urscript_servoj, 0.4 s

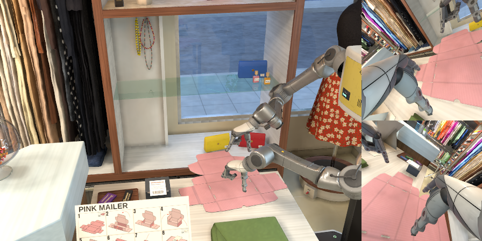R joints 27 40 -57 116 3 -76 77, 592 -152 174, 12 7 -99, 99 -7 12, 71, tips 9 -10 133, 17 108 136, 7 47 80, -11 43 71. L joints 37 33 -49 94 46 -49 4, 675 80 155, 8 -9 -99, -64 76 -12, 74, tips 9 10 133, 17 -112 134, 6 -47 81, -11 -44 72. Torso joints 921. Base. Camera 1058 1336 1118, -11 -89 -45, -99 13 -3
servoj([0.4799, 0.7016, -0.9984, 2.0221, 0.0562, -1.3226, 1.3441]) # right
rq_move(80) # right
set_thumb([0.009, -0.010, 0.133]) # right
set_index([0.017, 0.108, 0.136]) # right
set_middle([0.007, 0.047, 0.080]) # right
set_ring([-0.011, 0.043, 0.071]) # right
servoj([0.6496, 0.5769, -0.8517, 1.6468, 0.8089, -0.8621, 0.0697]) # left
rq_move(74) # left
set_thumb([0.009, 0.010, 0.133]) # left
set_index([0.017, -0.112, 0.134]) # left
set_middle([0.006, -0.047, 0.081]) # left
set_ring([-0.011, -0.044, 0.072]) # left
set_torso([0.921])
set_base([0.000, 0.000, 0.0000])

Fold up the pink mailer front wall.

servoj([0.4932, 0.5716, -1.0292, 2.0206, 0.0921, -1.4810, 1.2457]) # right
set_index([0.017, 0.112, 0.134]) # right
set_middle([0.006, 0.047, 0.081]) # right
set_ring([-0.011, 0.044, 0.072]) # right
servoj([0.6507, 0.5777, -0.8510, 1.6488, 0.8097, -0.8639, 0.0707]) # left
set_index([0.017, -0.112, 0.135]) # left
set_torso([0.920])
set_base([0.000, 0.000, 0.0001])
